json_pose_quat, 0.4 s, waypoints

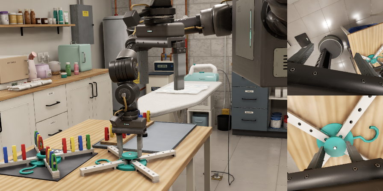R 485 -144 46, 0 0 -100, 97 -26 0, 57. L 384 312 355, 0 0 -100, 60 -80 0, 110. Base. Camera 400 1124 469, 2 -98 -17, -100 -2 -3
{"right": {"position": [0.485, -0.144, 0.046], "rotation": [0.002, -0.794, -0.608, -0.001], "gripper": 0.057}, "left": {"position": [0.384, 0.312, 0.355], "rotation": [0.001, 0.949, 0.315, -0.001], "gripper": 0.110}, "base": [0.000, 0.000, 0.000]}

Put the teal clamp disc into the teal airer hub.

{"right": {"position": [0.485, -0.144, 0.036], "rotation": [0.002, -0.796, -0.606, 0.000], "gripper": 0.047}, "left": {"position": [0.383, 0.312, 0.355], "rotation": [0.000, 0.951, 0.310, 0.001]}, "base": [0.000, 0.000, 0.001]}
